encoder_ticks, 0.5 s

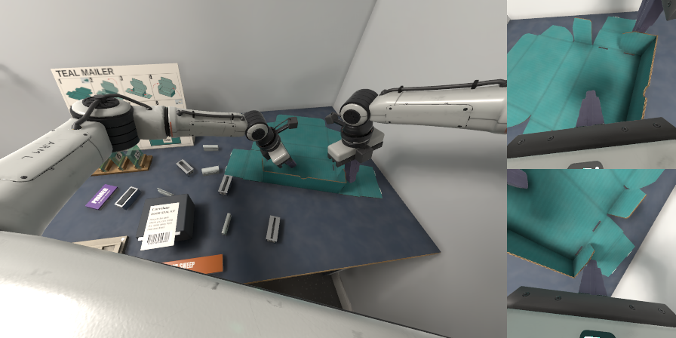R joints 102 23 -122 83 93 -81 27, 519 -229 55, 1 -34 -94, 50 -82 30, 0. L joints 79 21 -100 80 80 -40 2, 569 -42 19, 29 -50 -81, -87 -50 -1, 0. Torso joints 345. Base. Head 12 52. Camera 140 16 507, 60 13 -79, 21 -98 0
3208,2314,657,2990,3110,1131,2350,0,2947,2283,912,2962,2959,1597,2075,0,345,0,0,2048,2184,2641

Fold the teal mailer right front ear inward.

3192,2266,678,2959,3116,1114,2239,0,2930,2268,902,2933,2968,1589,2061,0,344,0,0,2048,2183,2640
